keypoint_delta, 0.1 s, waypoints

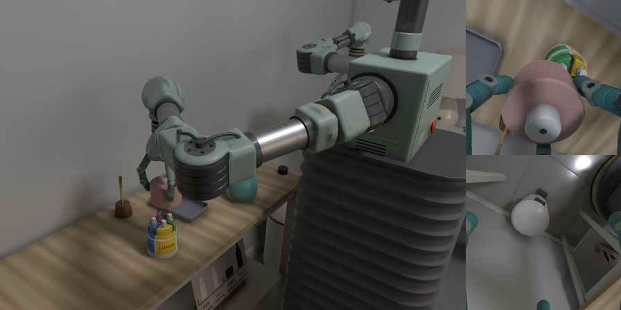R 503 428 1578, 0 100 0, -59 0 -81, 142, tips 0 -82 147, 71 41 147, -71 41 147. L -147 494 855, 0 100 0, 36 0 -93, 70, tips 0 43 146, 37 -22 146, -38 -22 146. Base. Camera 657, 2 42 91, 100 -4 0

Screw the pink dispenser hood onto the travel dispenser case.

R500500501500500498500499498 L495513470495500515507500488t500470490i463521483m539521483 B500500500
